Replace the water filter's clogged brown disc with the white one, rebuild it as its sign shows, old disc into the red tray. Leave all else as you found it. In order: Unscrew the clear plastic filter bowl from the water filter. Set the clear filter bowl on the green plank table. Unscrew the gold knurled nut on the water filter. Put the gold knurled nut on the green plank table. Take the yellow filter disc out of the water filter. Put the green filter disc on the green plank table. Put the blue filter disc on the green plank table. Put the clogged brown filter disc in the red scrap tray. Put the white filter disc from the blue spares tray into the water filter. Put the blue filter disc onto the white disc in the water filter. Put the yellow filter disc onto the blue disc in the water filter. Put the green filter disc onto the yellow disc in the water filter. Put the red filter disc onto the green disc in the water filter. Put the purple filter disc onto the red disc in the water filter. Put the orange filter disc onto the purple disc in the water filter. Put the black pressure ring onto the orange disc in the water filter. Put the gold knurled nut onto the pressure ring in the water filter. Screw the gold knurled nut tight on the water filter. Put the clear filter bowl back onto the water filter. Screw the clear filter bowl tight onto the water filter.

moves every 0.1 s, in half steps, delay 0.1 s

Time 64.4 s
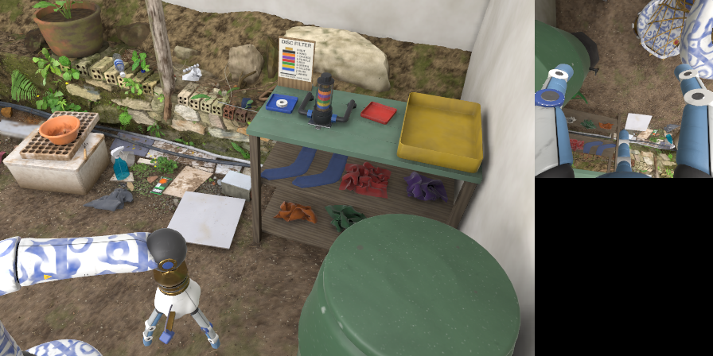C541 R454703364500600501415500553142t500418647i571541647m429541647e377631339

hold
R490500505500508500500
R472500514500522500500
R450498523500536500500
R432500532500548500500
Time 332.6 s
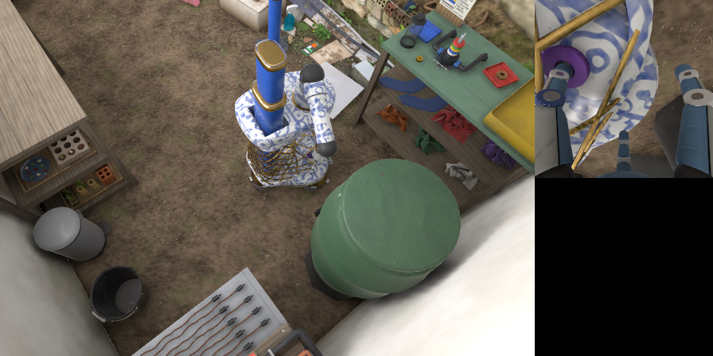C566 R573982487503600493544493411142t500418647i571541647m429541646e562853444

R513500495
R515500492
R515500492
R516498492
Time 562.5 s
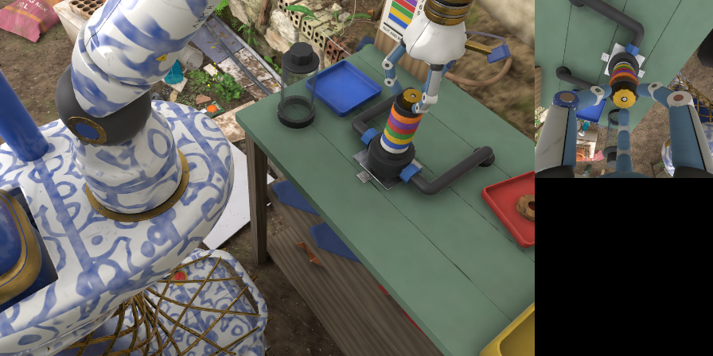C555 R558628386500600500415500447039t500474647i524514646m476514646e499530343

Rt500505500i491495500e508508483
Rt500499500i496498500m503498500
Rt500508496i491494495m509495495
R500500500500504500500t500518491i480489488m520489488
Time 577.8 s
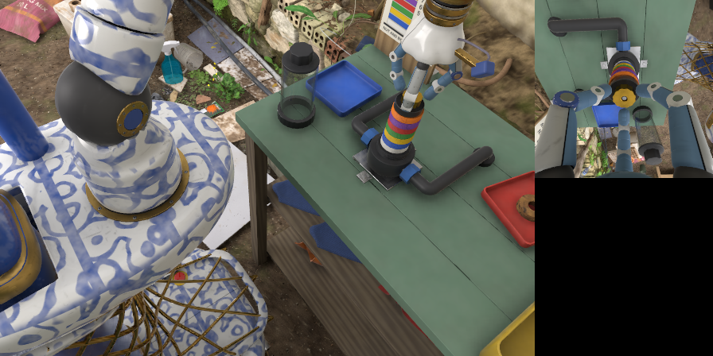C555 R558629386500600500400500494041t500472647i524514646m475514647e484532386

R500500500500448500500e497502505
R500500500500408500500
R499498498500392500500
R501498498500388500500
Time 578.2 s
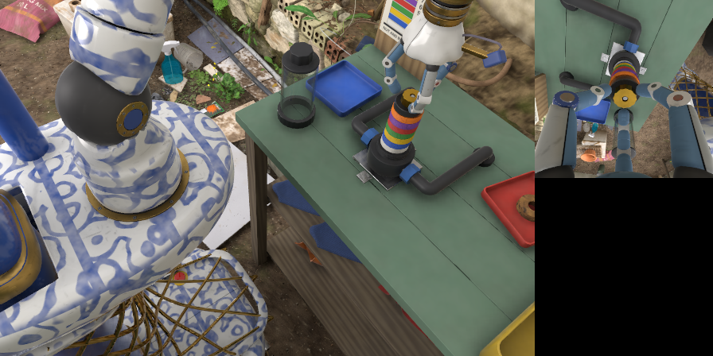C555 R558629386500600500420500440041t500472647i525514646m475514647e485531384

R500500500500388500500
R500500500500388500500
R500498500500390500500
R500498500500388500500
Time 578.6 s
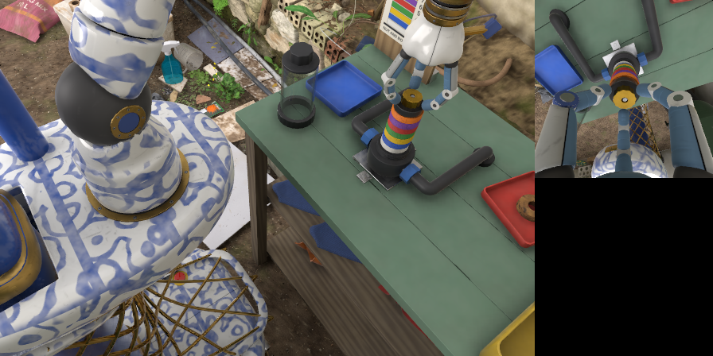C555 R558629386500600500491500400041t500472647i525514646m475514647e486528378

R500500500500388500500
R500500500500388500500
R501500498501388502500
R501500498501388502500
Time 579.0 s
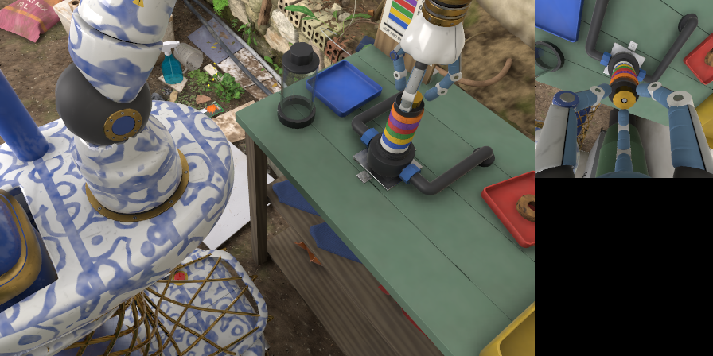C555 R558629386500600500569500428041t500472647i525514646m475514647e488527372

R500498500500388500500
R498498501500388500500
R500500500498390501500
R502502499499390502500
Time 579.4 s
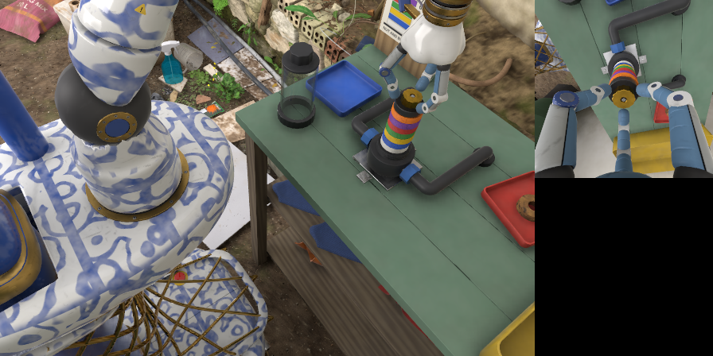C555 R558629386500600500600500503041t500472647i525514646m475514647e489526368

R500500500501388502500
R500500500501388502500
R500500500500390500500
R500500500500388500500
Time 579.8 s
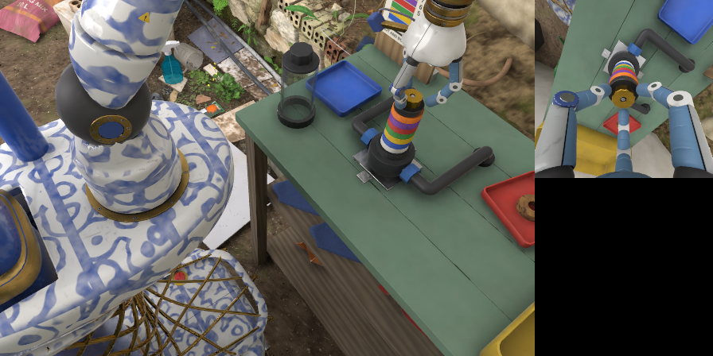C555 R558629386500600500564500577041t500472647i525514646m475514647e491526363

R500498500500388500500
R500498500498388501500
R500500500498388501500
R499500498501388502500
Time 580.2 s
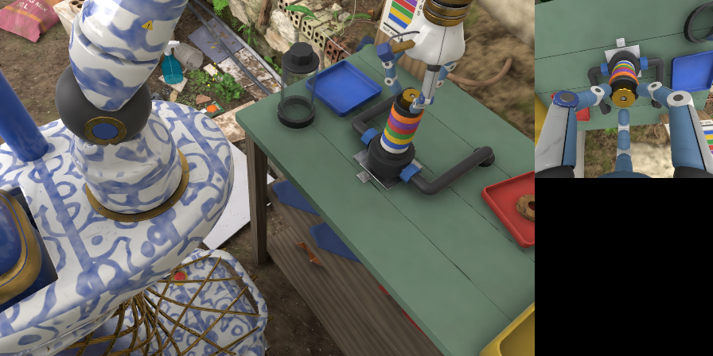C555 R558629386500600500485500599041t500472647i525514646m475514647e492526359

R499500498501388502500
R500500500500388500500
R500500500498390501500
R500500500498388501500
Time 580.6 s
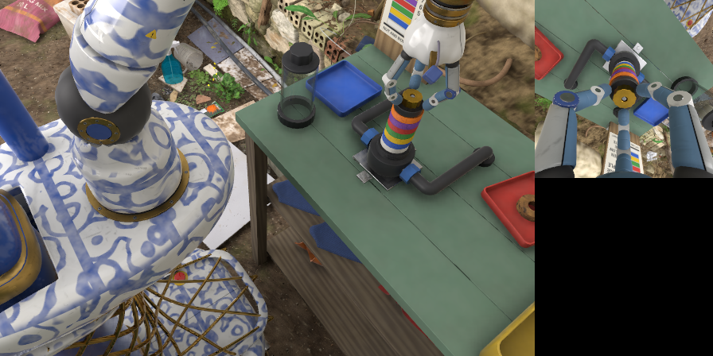C555 R558629386500600500416500554041t500472647i525514646m475514647e494527354

R500500500501388502500
R500500500501388502500
R502500499500390500500e512508470
R500500500500400500500e517514458
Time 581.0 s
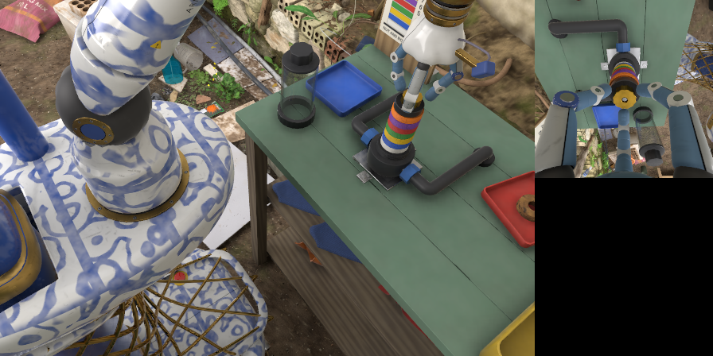C555 R558629386500600500404500473041t500472647i525514646m475514647e497529348

R499500498500440500500
R499500498500480500500
hold
R501500502500500500500
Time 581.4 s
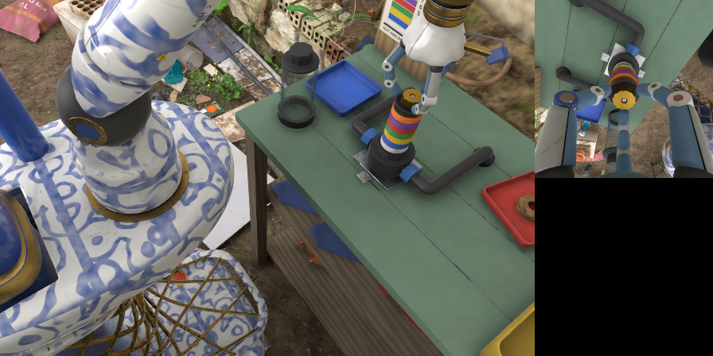C555 R558629386500600500414500449041t500472647i525514646m475514647e498530344

Rt500503500i498499500m504498500
R500500500500494500500t500509500i493496500m508495500e508506483
R499500498500490500500t500504500i497499500m503498499e511510474
Rt500511496i486492494m515492493e508508483
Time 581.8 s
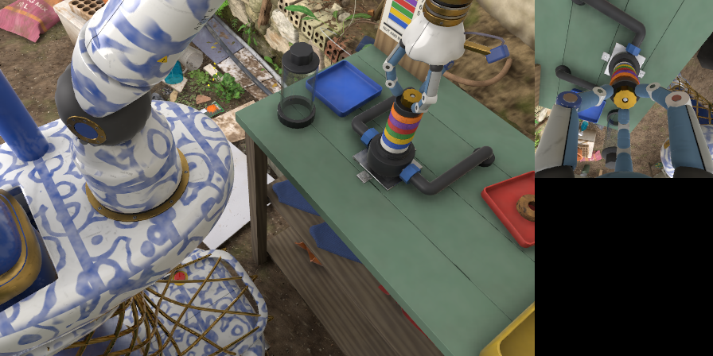C555 R558629386500600500416500445031t500478647i521512646m479511647e499531342

R500500500t500523488i471484482m530483481
Rt500526485i468482478m534481476
R500498500500510500500i470483479m532482478
R500498500500550500500e501502498
